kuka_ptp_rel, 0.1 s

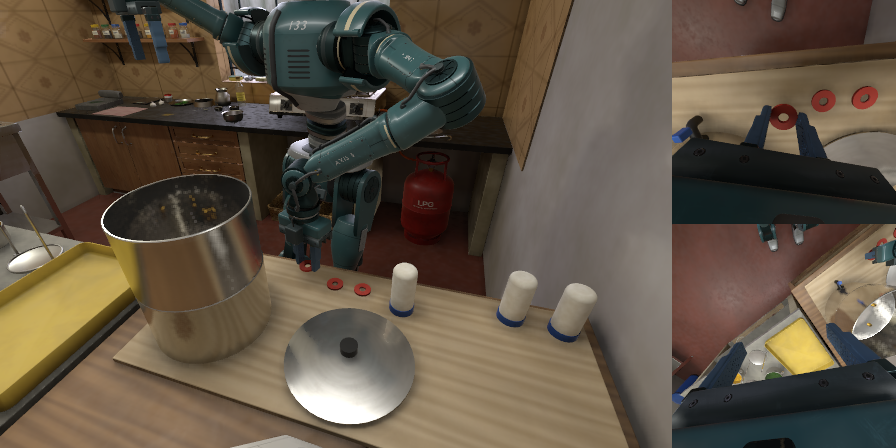R joints 125 30 -96 97 -58 98 -112, 405 -99 475, 0 0 -100, 0 100 0, 110. L joints 80 61 -119 118 65 -60 70, 335 272 65, 0 0 -100, -11 99 0, 35. Torso joints 497. Base. Camera 730 724 542, -62 -57 -53, -67 74 -2

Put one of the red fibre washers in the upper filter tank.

R: PTP_REL {A1 0.04, A2 -0.04, A3 0.03, A4 -0.08, A5 0.04, A6 0.06, A7 -0.02}
L: PTP_REL {A1 3.58, A2 1.91, A3 1.10, A4 2.74, A5 3.05, A6 -3.19, A7 -0.60}
L: GRIP(30.6)
